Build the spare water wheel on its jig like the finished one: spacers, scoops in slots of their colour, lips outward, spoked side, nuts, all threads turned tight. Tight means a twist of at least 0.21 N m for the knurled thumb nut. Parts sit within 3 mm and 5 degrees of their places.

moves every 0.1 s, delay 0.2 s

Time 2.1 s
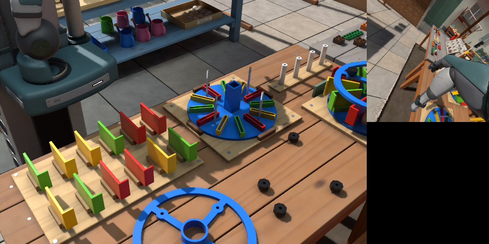C539 R512611546500600501593500537096t515488623i521606624m504606625e406542498

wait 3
Re501496500
hold
R500501500e502492501
Re502490501
Re503487501
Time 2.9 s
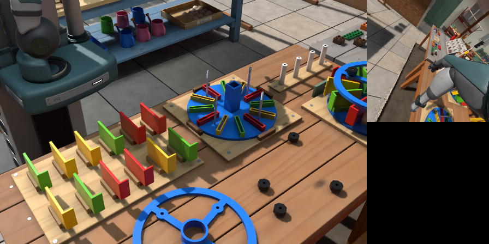C539 R512611546500600501593500537096t515488623i521606624m504606625e407541498

Re503487501
Re503486501
Re504485502
Re505484502
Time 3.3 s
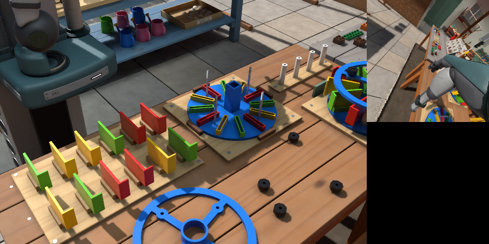C539 R512611546500600501593500537096t515488623i521606624m504606625e408534499

Re506482502
Re507481503
Re507481503
Re507481503
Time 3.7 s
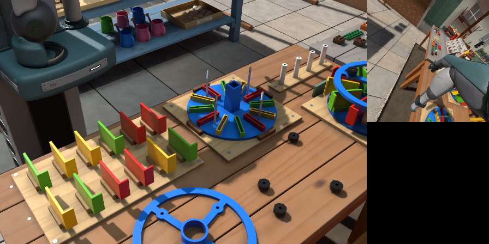C539 R512611546500600501593500537096t515488623i521606624m504606625e411527500

Re508481503
Re509481504
Re509481504
Re510481504
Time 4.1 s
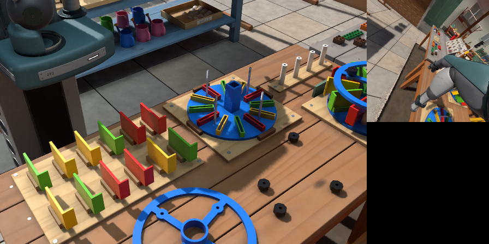C539 R512611546499600501593500537096t515488623i521606624m504606625e413521501

Re510481504
Re511482504
Re511483504
Re511483504
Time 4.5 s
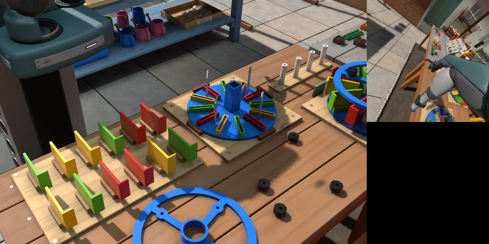C539 R512611546500600501593500537096t515488623i521606624m504606625e417512503

Re512483505
Re512483505
Re512484505
Re512484505
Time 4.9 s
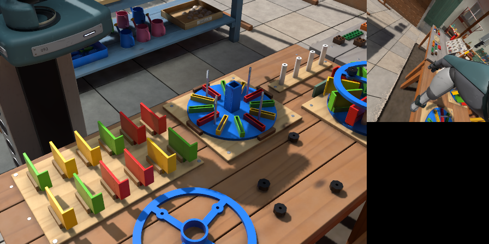C539 R512611546499600501593500537096t515488623i521606624m504606625e422505505

Re513485505
Re513485505
Re513486505
Re512487505
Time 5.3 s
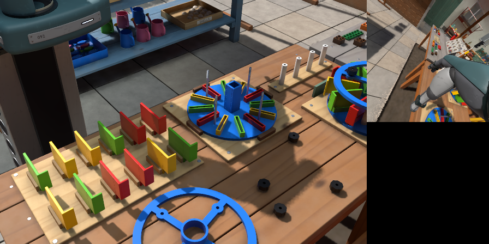C539 R512611546500600501593500537096t515488623i521606624m504606625e427498507

Re510489504
Re508492503
R500499500e506494502
Re504495502
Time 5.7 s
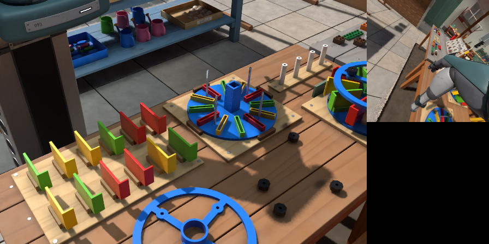C539 R512611546500600501593500537096t515488623i521606624m504606625e433492509

hold
Re503496501
hold
hold
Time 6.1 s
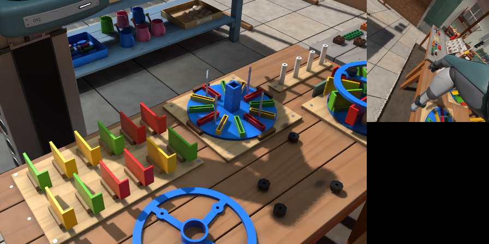C539 R512611546500600501593500537096t515488623i521606624m504606625e435491510

hold
hold
R515503497500502500500t500509501i500491501m500491500
R531507494500503500500t500512501i500488501m500488500
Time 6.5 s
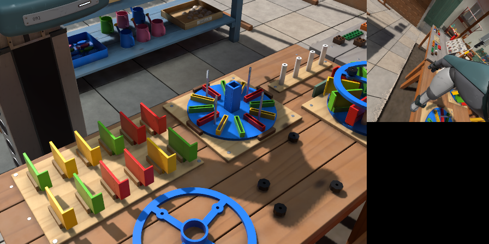C539 R512611546500600501593500537096t515488623i521606624m504606625e435490510

R543511491500505500500t500512501i500486501m500488500
R548513488500505500500t500512500i500489500m500488500
R550513485500506499500t500512500i500489500m500488500
R550512483500506499500t500512500i500489500m500488500
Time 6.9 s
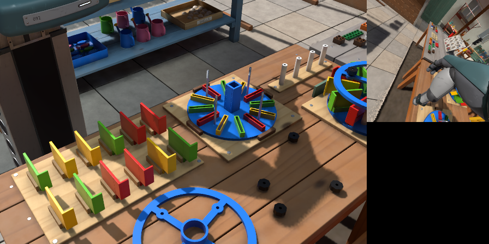C539 R526615544499600501595501532078t515500624i521592626m504594625e443495511

R549513480500505499500t500512500i500489500m500488500
R549513479500505499500t500511500i500488500m500488500
R548512477500505499500t500510500i500489500m500488500
R548512475500506499500t500508500i500494500m500495500
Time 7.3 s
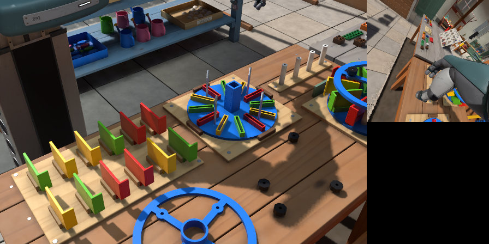C539 R547621537499600500597501524050t515514624i521579626m504580625e456506510

R547512474500506499500t500502500i500496500m500496500
R545513473500505499500t500503500m500498500
R543515471500505499500t500502499i500496499
R541520472500505499500t501510498i500493498m500496499
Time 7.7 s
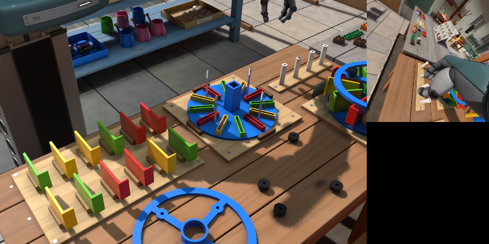C539 R567626527499600500599501516033t515522625i521570626m504571625e468519507

R532527477500504499500t500501500i500501500m500499500
R522533483
R512530490500501499500i500504501
R505524494m500501500
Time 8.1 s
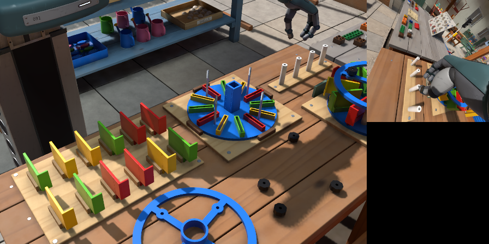C539 R582636517499600500600501510025t516527624i521566625m504568625e477537503

R501514498
hold
hold
hold
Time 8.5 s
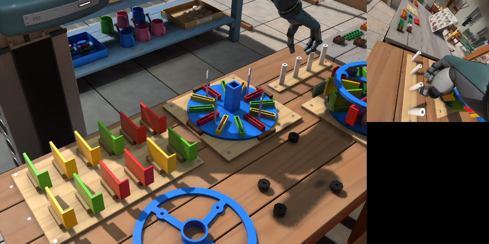C539 R584645515500600500600500509030t515524624i521569625m504569625e480548502

R500499499
R500499499500500500500
R500499499
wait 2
R501510499
R503520498
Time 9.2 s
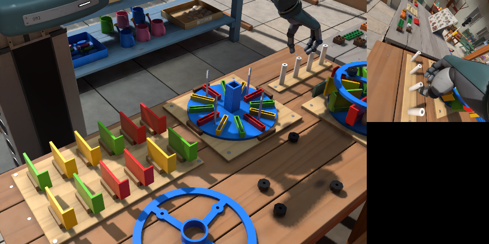C539 R584644515500600500600500509030t515524624i521569625m504569625e480547502

R502524498
R501520499
R500511500
R499504500
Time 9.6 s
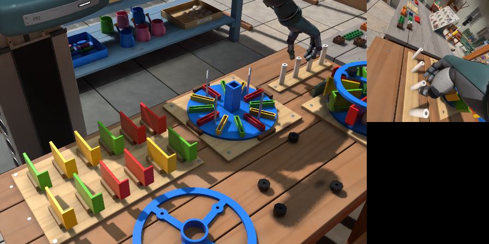C539 R585651514500600500600500509030t515524624i521569625m504569625e481553502

hold
Rt500505500i500495500m500495500
hold
Rt500505500i500495500m500495500
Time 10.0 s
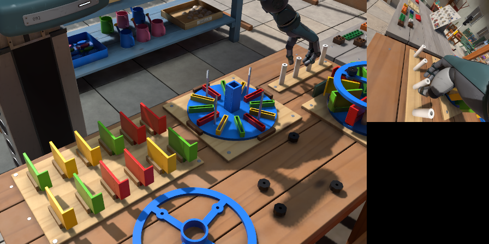C539 R585654514500600500600500509030t515524624i521569625m504569625e481556502

Rt500505500i500495500m500495500
Rt500504500i500495500m500495500
Rt500504500i500495500m500495500
Rt500504500i500494500m500495500
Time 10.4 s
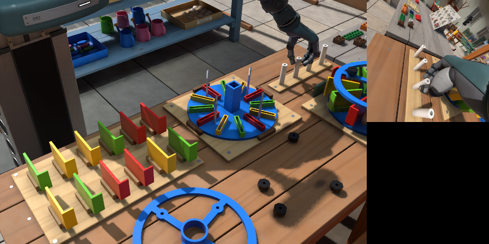C539 R585654514500600500600500509019t515530624i521563626m504564625e481556502

Rt500504500i500494500m500495500
R500500500t500499500i500499500m500495500
Rm500495500
Rm500495500
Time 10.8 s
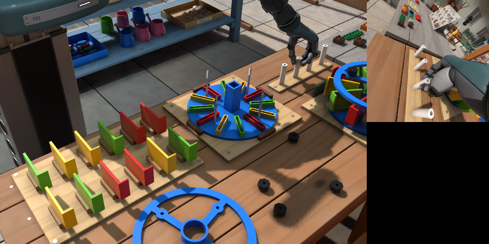C539 R585654515500600500600500509010t515532625i521558626m504557625e481556502

Rt500508498i500494498m500500499
Rt501513497i500491498m500500499
Rt500510498i500493499m500501499
Rt501510498i499493498m500498499
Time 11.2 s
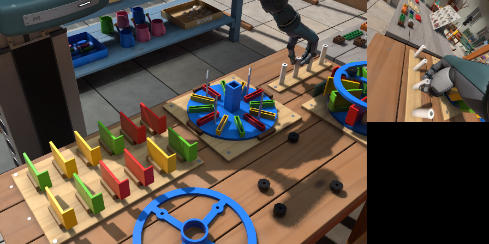C539 R585654515500600500600500509009t515531625i521558626m504553626e481556502

Rt501510497i499492497
Ri499491496m500497498
hold
hold
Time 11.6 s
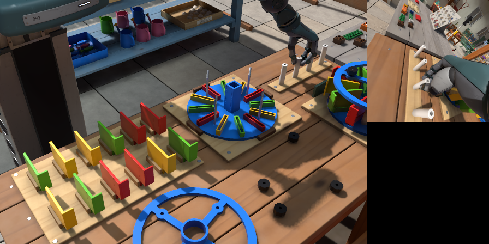C539 R585654515500600500600500509007t515534625i522557626m504555625e481556502

Rt502511497
hold
R500500500
hold
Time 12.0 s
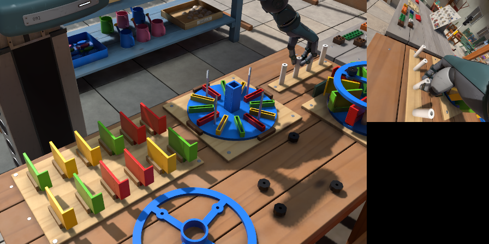C539 R585654515500600500600500509007t515533625i522557626m504554625e481556502

hold
R500485500
R499468499
R498455496500501500500
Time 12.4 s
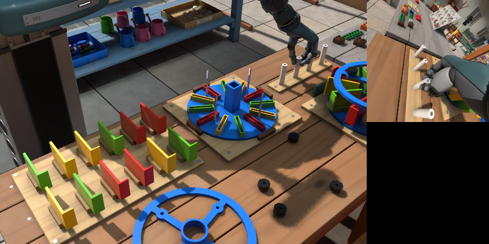C539 R585654515500600500600500509007t515533625i522557626m504554625e481556502

R496452490500502500500
R492455480500503500500
R487461471500504500500
R482473462500506500500
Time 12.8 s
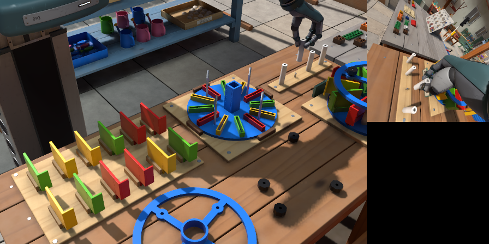C539 R584635512500600500600499507007t515534625i522557626m504554624e479542501

R478484456500507500500t501512496i499491497
R476493453500508501500t501510497m500499500
R474498453500508501500t501512497m500498500
R472500454500508501500t501510497
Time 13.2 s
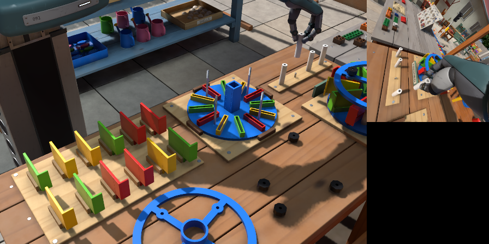C539 R576625495501600500600499498006t515534624i522557626m504554625e473526494

R471501455500508500500
R469501456500508500500
R468501457500508500500
R467501459500508501500
